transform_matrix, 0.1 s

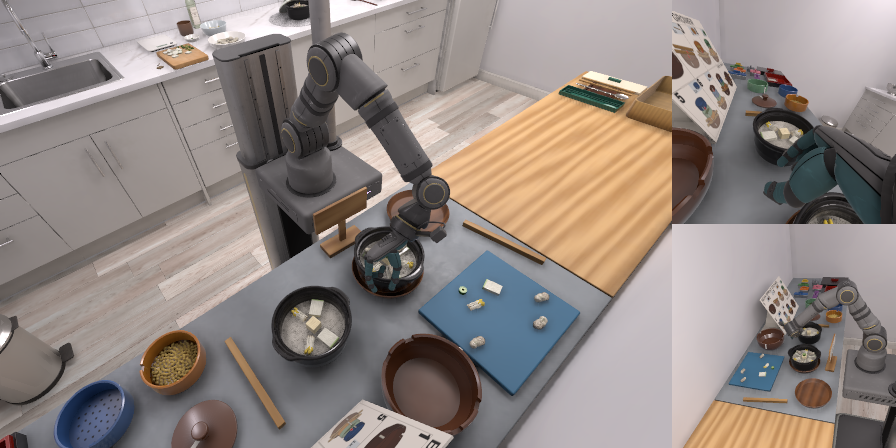R 480 -109 118, 42 -28 -86, -54 -84 0, 13, tips 12 21 104, 13 57 106, 5 36 62. Base. Camera 748 -408 727, -56 40 -72, 62 79 -5
matrix: 0.724 -0.544 0.424 0.480 -0.470 -0.839 -0.276 -0.109 0.506 0.000 -0.863 0.118; gripper: 0.013; thumb: 0.012 0.021 0.104; index: 0.013 0.057 0.106; middle: 0.005 0.036 0.062
base: 0.000 0.000 0.000

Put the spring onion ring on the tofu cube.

matrix: 0.766 -0.466 0.442 0.490 -0.404 -0.885 -0.231 -0.044 0.499 -0.002 -0.867 0.119
